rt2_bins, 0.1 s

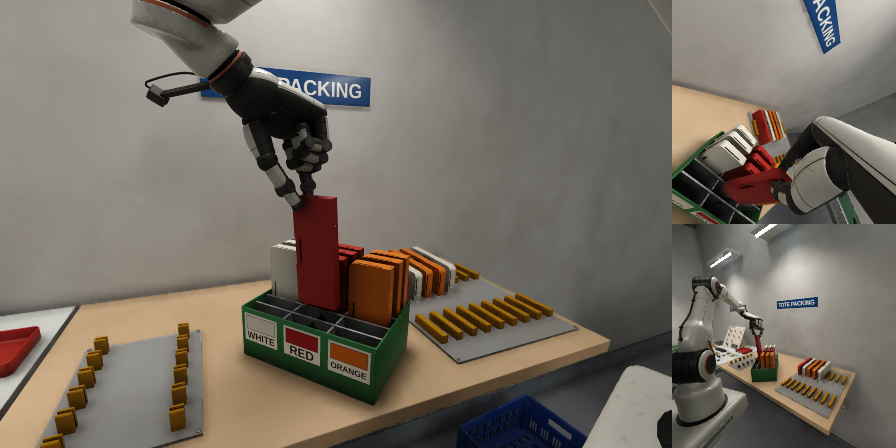R 600 92 306, -28 -21 -94, 35 -93 11, 4, tips 22 48 176, 22 84 178, 9 64 90, -14 61 80, -31 59 73. Base. Camera 146 399 395, 74 -62 -24, -64 -77 2

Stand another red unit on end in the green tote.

0 128 128 127 128 127 129 255 128 128 128 128 128 128 128 128 128 128 128 128 128 128 128 128 128 128
